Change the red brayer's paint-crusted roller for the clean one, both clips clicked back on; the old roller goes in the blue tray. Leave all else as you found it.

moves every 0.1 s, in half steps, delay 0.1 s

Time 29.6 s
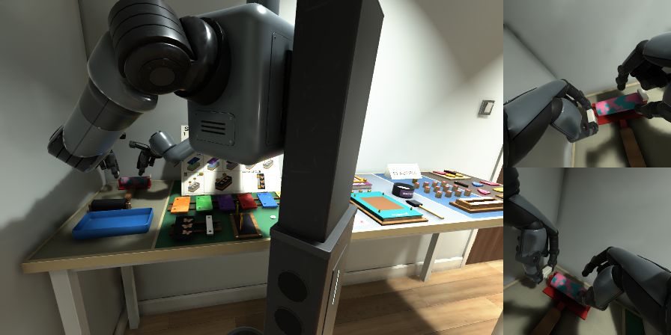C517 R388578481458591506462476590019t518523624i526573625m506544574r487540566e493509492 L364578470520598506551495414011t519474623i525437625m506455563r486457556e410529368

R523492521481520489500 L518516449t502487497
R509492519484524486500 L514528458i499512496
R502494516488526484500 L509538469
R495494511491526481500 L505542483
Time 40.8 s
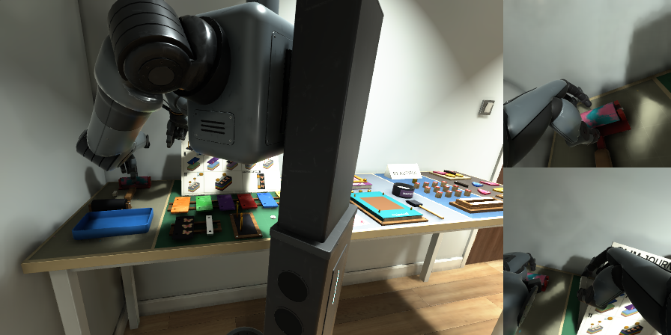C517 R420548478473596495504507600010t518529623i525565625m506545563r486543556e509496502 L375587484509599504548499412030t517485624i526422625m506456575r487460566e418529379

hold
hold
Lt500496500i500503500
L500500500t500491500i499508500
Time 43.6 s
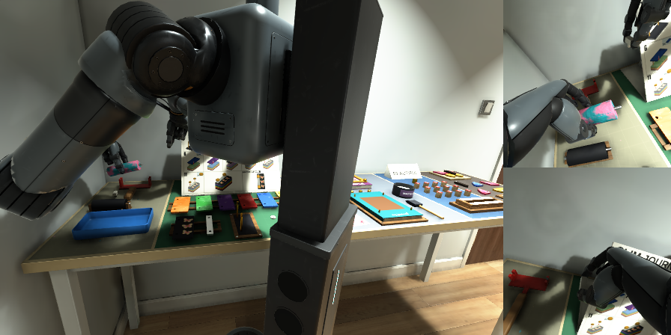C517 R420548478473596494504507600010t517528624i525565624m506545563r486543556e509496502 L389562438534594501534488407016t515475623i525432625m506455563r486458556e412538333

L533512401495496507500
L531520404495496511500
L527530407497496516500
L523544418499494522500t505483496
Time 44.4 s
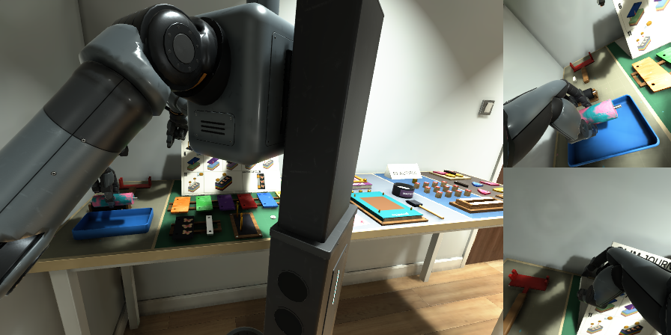C517 R421548478473596495504507600010t517528624i525565624m506545563r486543556e509496502 L398576406512599501543496410016t517476624i525432625m506455563r486458556e431539300

hold
hold
hold
L501508498499500502500
L501518498
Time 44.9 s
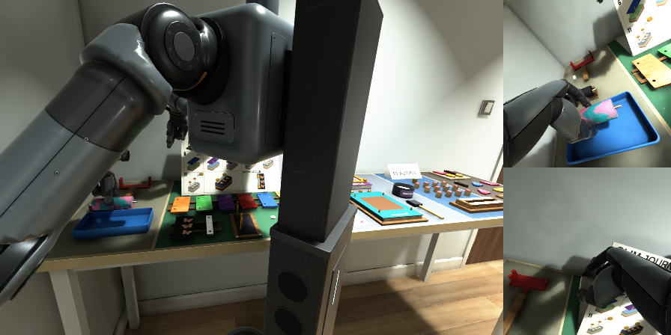C517 R420548478473596495504507600010t517528624i525565624m506545563r486543556e509496502 L398577405510599502543497410016t517476624i525432625m506455563r486458556e434539298

L503532499499500502500
L503540499498500504500
L501538498
L501532498
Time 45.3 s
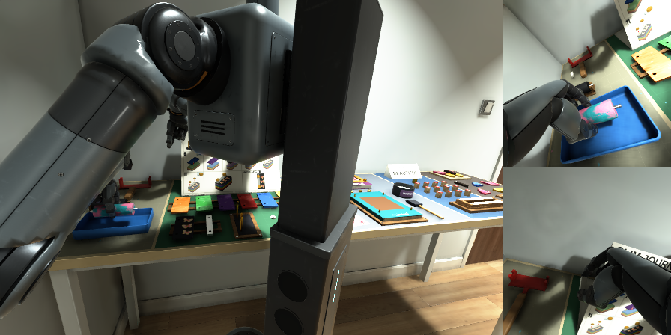C517 R420548478473596495504507600010t517528624i525565624m506545563r486543556e509496502 L398585405508600501543497410016t517476624i525432625m506455563r486458556e437541299

L501522498
L500514500
Rt501510497 L500506500
L500502500t502486497i499513497
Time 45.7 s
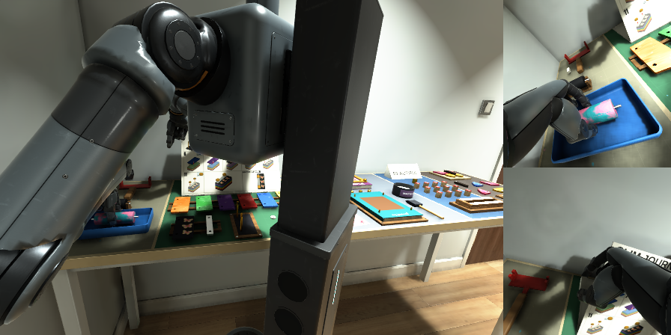C517 R420548478473596495504507600010t517528624i525565624m506545563r486543556e509496502 L398590405508600501543497410016t517476624i525432625m506455563r486458556e438541299

Lt501495499i500504499
Lt500501500i500499500
Lt500502500i500499500
Lt500502500i500499500
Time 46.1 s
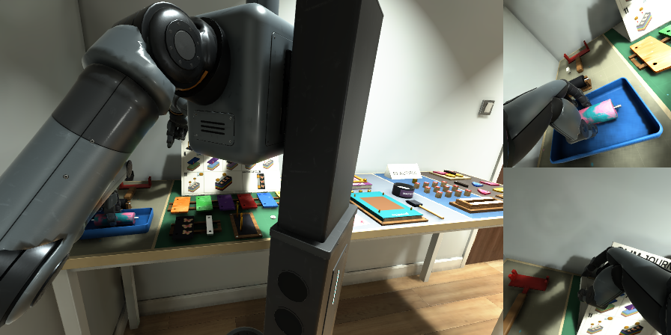C517 R420548478473596495504507600010t516529623i525565624m506545563r486543556e509496502 L398590405508600501543497410018t516477624i526430625m506455563r486458556e438541299

Lt500502500i500498500
Lt501506500i501495500m500500502r500501502
Lm500501506r500501505
Lt500504500m500502507r500501505
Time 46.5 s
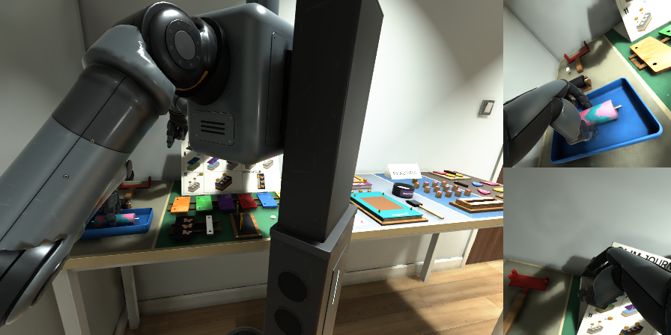C517 R420548478473596495504507600010t516529623i525565624m506545563r486543556e509496502 L398590405508600501543497410024t517481624i526426625m506455564r487458557e438541299

Lt500501500m500501507r500501505
Lm500500506r500501505
L500496500r500501505
L500490500
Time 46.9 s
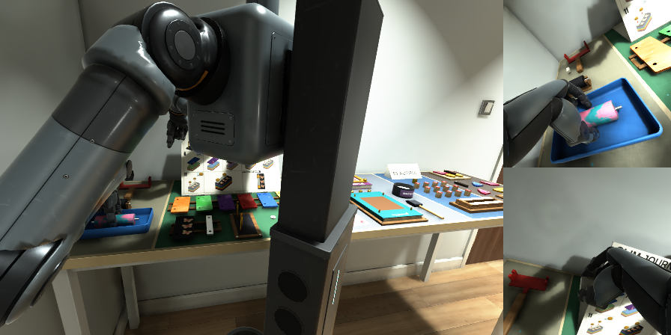C517 R420548478473596495504507600010t516529623i525565624m506545563r486543556e509496502 L398590405508600501543497410027t517483624i526424625m506457572r487459563e438541299

L500478500
L499466502
L494458508502500501500
L485454520t500502500i500497500
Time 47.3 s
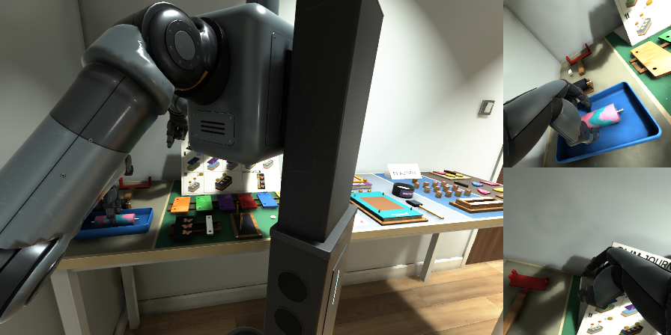C517 R420548478473596495504507600010t516529623i525565624m506545563r486543556e509496502 L398585405508600501544497410027t517483624i526424625m506457574r487460566e436540299

L471462536502502501500t500503500
L458472551503504503500
L450488563503506503500
L449502567502506501500
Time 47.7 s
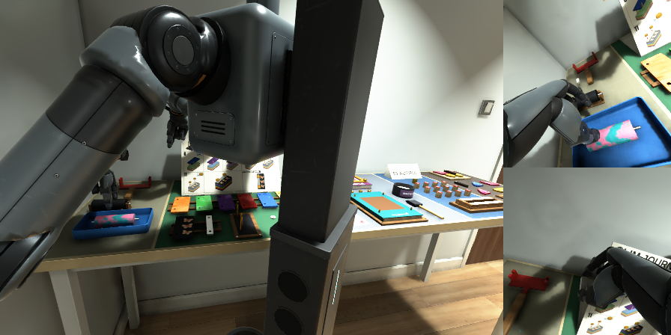C517 R420548478473596495504507600010t516529623i525565624m506545563r486543556e509496502 L390576414506600503542500409030t517486624i526422625m506457574r487460566e426541309

L452512564502504501500
L459518559502504501500
L473518541502504501500
L487514525
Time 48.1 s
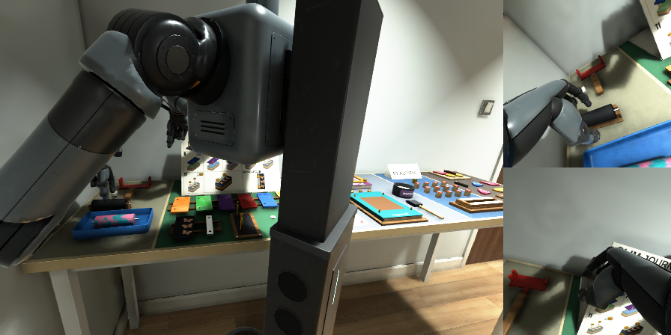C517 R420548478473596495504507600010t516529623i525565624m506545563r486543556e509496502 L381579428507600503538501407031t517486624i526422625m506457574r487460566e419541322

L494506508502500501500
L499502502
hold
hold
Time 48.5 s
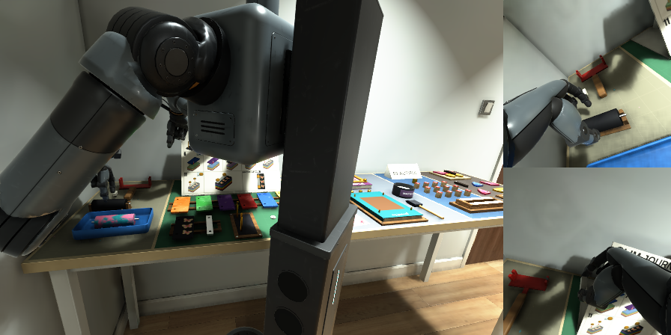C517 R420548478473596495504507600010t516529623i525565624m506545563r486543556e509496502 L380581430506600504538501407031t517486624i526422625m506457574r487460566e419542323

L501510498
L502522496
L502532495
L502534496500498500500
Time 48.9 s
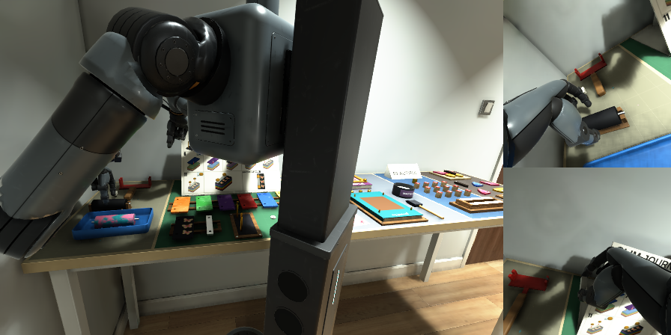C517 R420548478473596495504507600010t516529623i525565624m506545563r486543556e509496502 L380585429506600504538502407031t517486624i526422625m506457574r487460566e420543322

L501528498
L500518500
Rt503509498
hold
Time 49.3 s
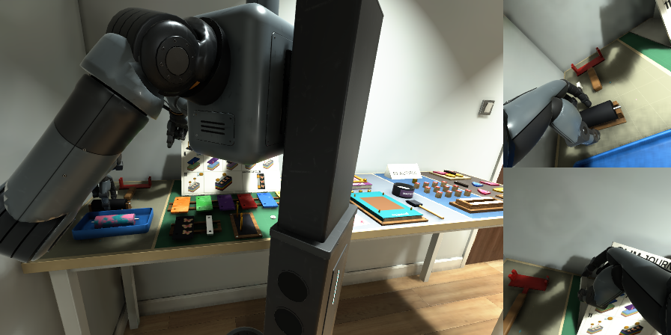C517 R420548478473596495504507600010t517529623i525565624m506545563r486543556e509496502 L380589429506600504538501408031t517486624i526422625m506457574r487460566e422544323

Lt500496500i500503500
Lt500491500i499508500
Lt500487500i499512500
Lt500489500i499511500
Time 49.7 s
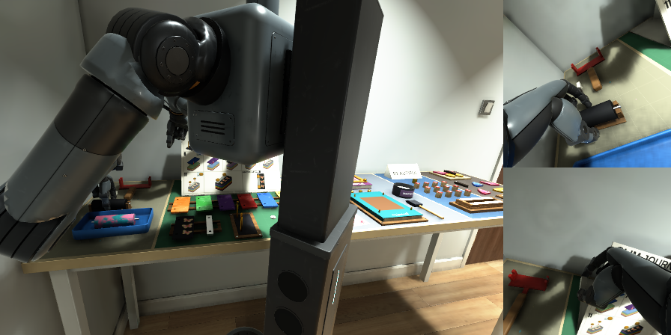C517 R420548478473596495504507600010t517528623i525565624m506545563r486543556e509496502 L380589429506600504538502408023t517481624i526427625m506457574r487460566e422544323

Lt501496499i500504499
Lt501491498i499509497m500500498r500500498
Lt502484495i499516494m500500497r500500497
Lt502483496
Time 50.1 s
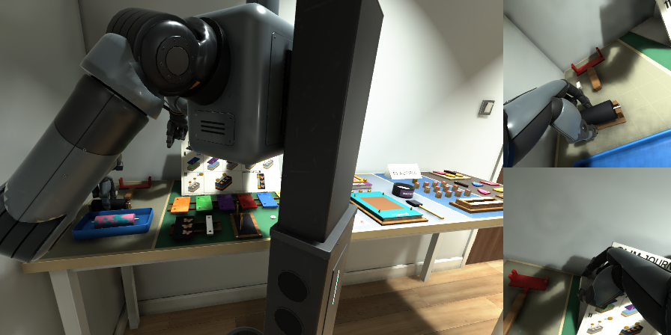C517 R420548478473596495504507600010t517528623i525565624m506545563r486543556e509496502 L380589429506600504538501408016t516476623i525431625m506456573r487460565e422544323

Lt502482495i498518495m500500497r500500497
L502496501i499517495m500500497r500500497
L502490501m500500497
L500480500t504482496m500500497r500500497
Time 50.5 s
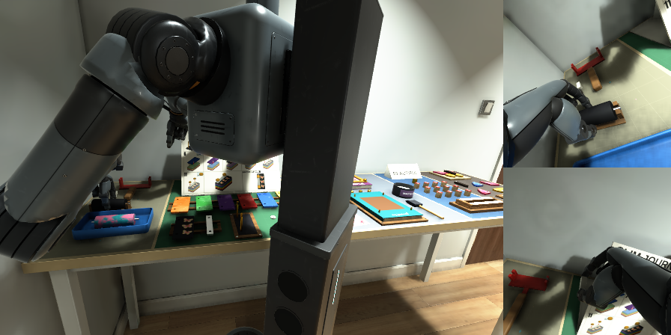C517 R420548478473596495504507600010t517528623i525565624m506545563r486543556e509496502 L380589429506600504538501408015t515476623i525432625m506456569r487460561e422544323

L497470501
L495460515501500498500m500500497r500499497
L493456532502498496500
L489464554502498496500m500500497r500499498
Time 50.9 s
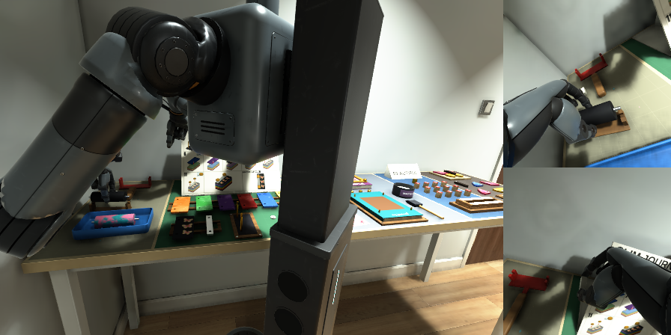C517 R420548478473596495504507600010t517528623i525565624m506545563r486543556e509496502 L379581433508600505539502408015t515476623i525432625m506456566r487459558e419542325

L487472575502498496500
L488482588502496496500
L489488591502496496500t505482496m500499499r500499499
L490488592501496498500
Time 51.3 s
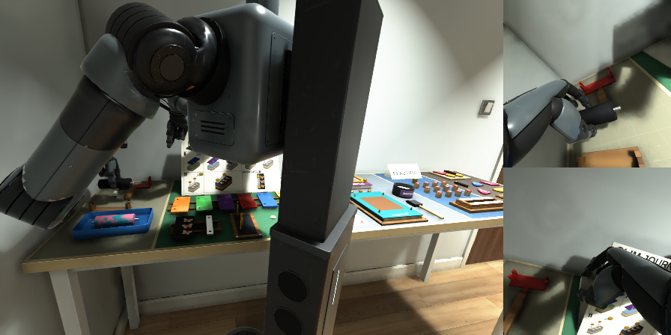C517 R420548478473596495504507600010t517528623i525565624m506545563r486543556e509496502 L377577451511599506541501409016t515476623i525432625m506456564r487458557e414540343

L493488591501494498500
L493488591500494500500
L493490591497494501500
Rt500509498 L496498588496494505500
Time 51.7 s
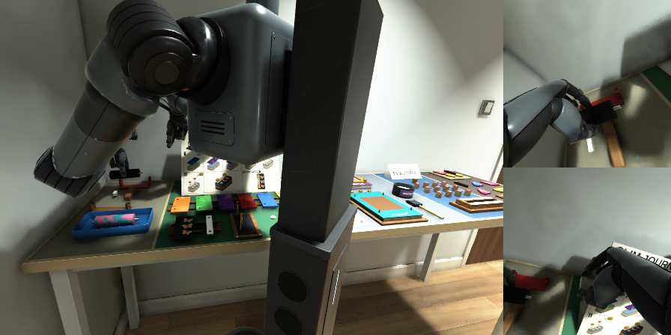C517 R420548478473596495504507600010t517528623i525565624m506545563r486543556e509496502 L375574471512599505545499411016t516476623i525432625m506455563r486458556e413534364

L499508576495494507500e504460576
L499512552497494507500e499464552
L498510530499496508500e502478531
Rt503510498i499490497 L499506513e503492514
